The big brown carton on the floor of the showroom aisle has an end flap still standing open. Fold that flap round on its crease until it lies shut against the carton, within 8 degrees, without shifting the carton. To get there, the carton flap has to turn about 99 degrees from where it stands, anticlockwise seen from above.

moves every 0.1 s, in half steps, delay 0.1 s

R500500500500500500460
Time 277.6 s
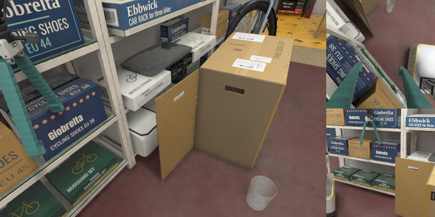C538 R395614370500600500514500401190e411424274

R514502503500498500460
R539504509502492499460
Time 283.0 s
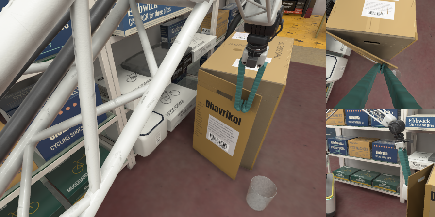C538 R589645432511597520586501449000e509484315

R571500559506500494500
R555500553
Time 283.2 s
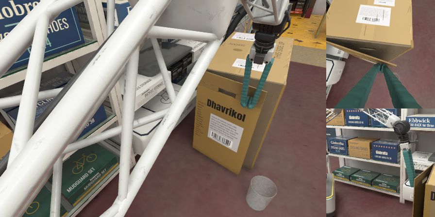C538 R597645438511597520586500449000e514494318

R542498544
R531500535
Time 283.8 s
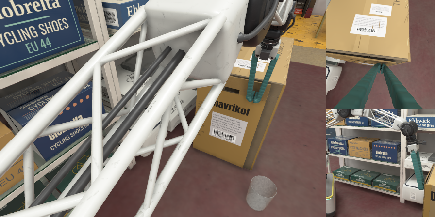C538 R606645449513597521586500449000e520511324

hold
R500498500
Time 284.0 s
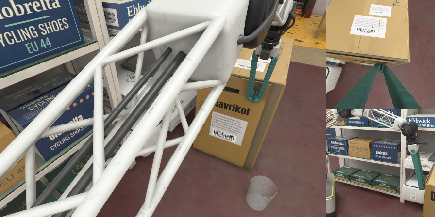C538 R607645449513597522586500449000e520511325

hold
hold
R489492483500500500540
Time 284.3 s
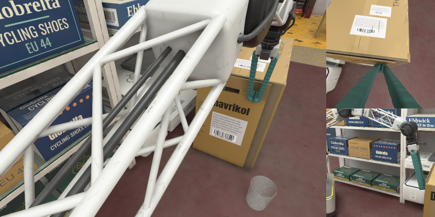C538 R607645449514597522586500449000e520511324

R478484465500500500540
R465462441502500499540
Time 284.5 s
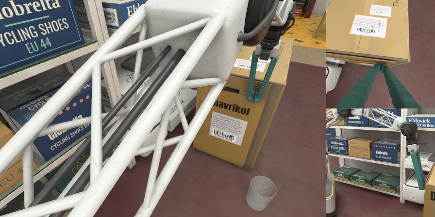C538 R606645448514597522586500449000e519509324

R457452428500500500540
R451440419498500501540
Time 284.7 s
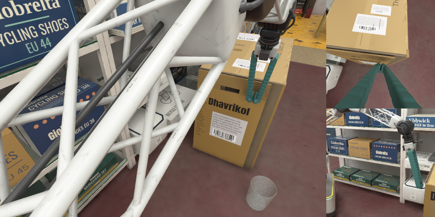C538 R603642443514596523586499449001e517498319

R454440423497500502540
R458444430498500504540
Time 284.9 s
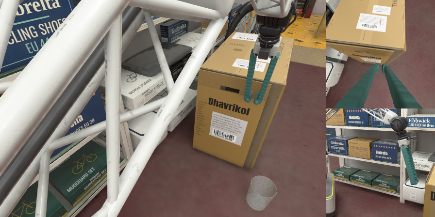C538 R598636434515596524586499449017e512485313

R465448441498500504540
R476462458497500502540
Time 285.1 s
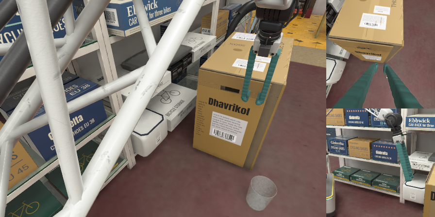C538 R594630427515596524586500449035e509474307

R483474473495500503540
R491490486495500503540
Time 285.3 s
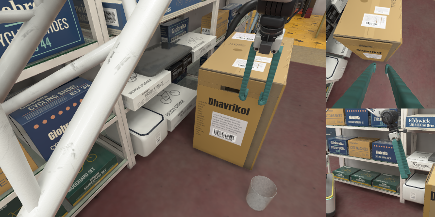C538 R591625422515596524586500449053e506468303

R497496495497500502540
R500498500498500501540
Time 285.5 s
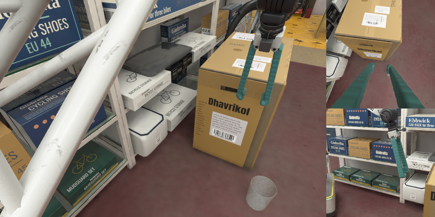C538 R590624420514596523586500449071e506467302

R500498500500500500540
R500498500500500500540
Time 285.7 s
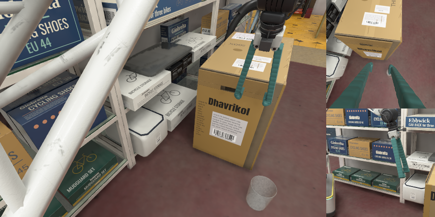C538 R590624420514596522586500449089e506468302

R500498500500500500540
R500500500500500500540
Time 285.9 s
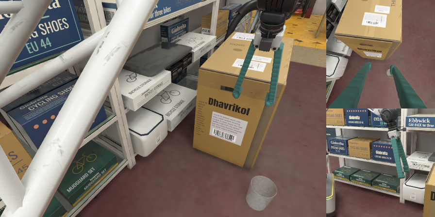C538 R590624420514596523586500449102e506468302

R500500500500500500540
R500500500500500500540
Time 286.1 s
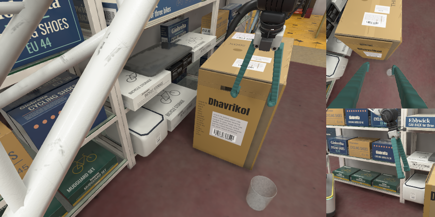C538 R590624420514596522586500449125e506468302

R500498500500500500540
R501498497500500500540
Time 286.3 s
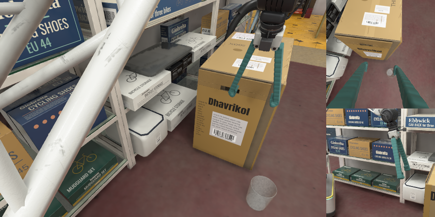C538 R590624420514596522586500449143e506468302

R501498497500500500538
R500500500
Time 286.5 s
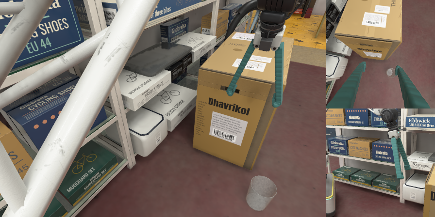C538 R590624420514596522586500449161e506468302

hold
hold
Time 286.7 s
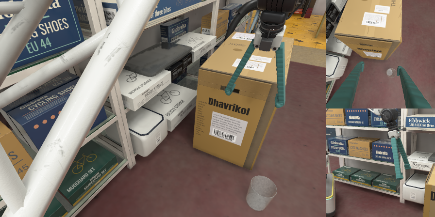C538 R590624420514596522586500449179e506468302

hold
hold
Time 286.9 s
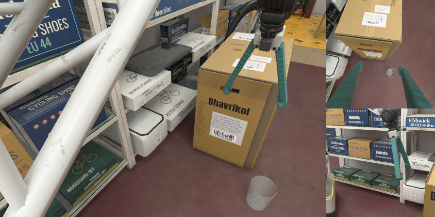C538 R590624420514597522586500449190e506468302

hold
hold
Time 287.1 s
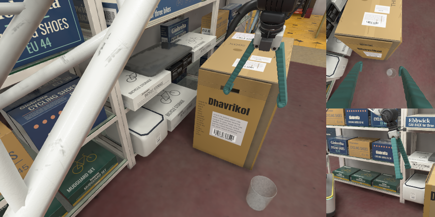C538 R590624420514597522586500449190e506468302

hold
hold
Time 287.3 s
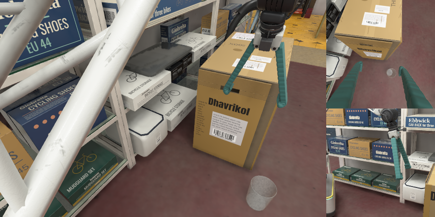C538 R590624420514597522586500449190e506468302

hold
hold
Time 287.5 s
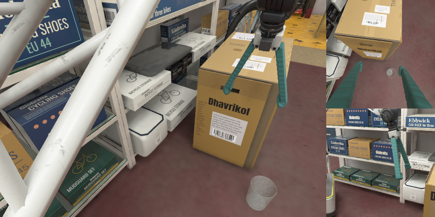C538 R590624420514597522586500449190e506468302

hold
hold
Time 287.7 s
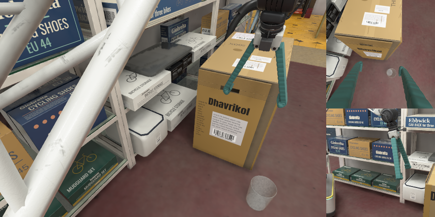C538 R590624420514597522586500449190e506468302

done
